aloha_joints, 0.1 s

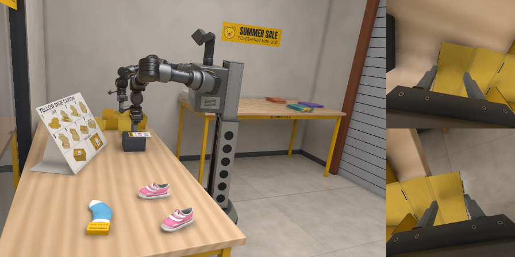R joints 100 36 -125 74 -58 25 -61, 603 -345 33, -2 19 -98, 22 -96 -19, 63. L joints 103 26 -119 113 -59 0 7, 482 174 35, 4 -9 -100, 23 -97 9, 63. Torso joints 652. Base. Camera 419 1877 550, -16 -95 -27, -99 14 9
[1.790, 0.461, -2.075, 1.968, -1.031, 0.003, 0.124, 0.57, 1.753, 0.628, -2.173, 1.291, -1.018, 0.437, -1.071, 0.57, 0.652, 0.000, 0.000, 0.000]

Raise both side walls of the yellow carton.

[1.829, 0.436, -2.057, 1.968, -1.012, 0.039, 0.157, 0.54, 1.789, 0.617, -2.152, 1.351, -1.045, 0.420, -1.021, 0.54, 0.652, 0.000, 0.000, 0.000]
